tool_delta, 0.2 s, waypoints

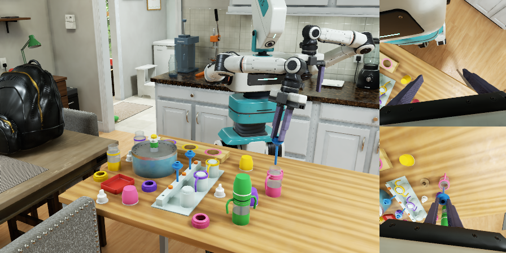R 321 476 1230, -20 97 -16, 63 0 -78, 23. L 531 399 1624, 0 100 0, 97 0 23, 128. Base. Camera 715, 0 33 94, 100 0 0

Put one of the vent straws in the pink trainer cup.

R506500521500499500492 B500500500
